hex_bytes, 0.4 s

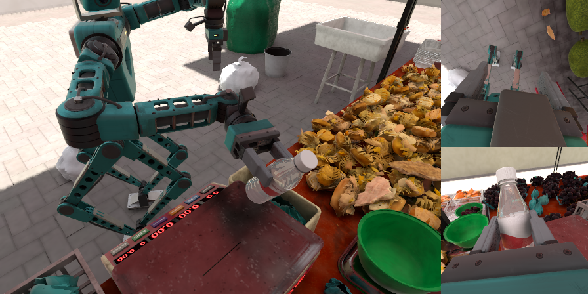R 107 343 355, 45 15 -88, -88 -12 -46, 52. L -22 378 984, 0 100 0, 18 0 -98, 94. Camera 1289, 0 62 78, 100 0 0

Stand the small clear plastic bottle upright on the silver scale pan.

77CC188D4859C618F7751800800800800800800000
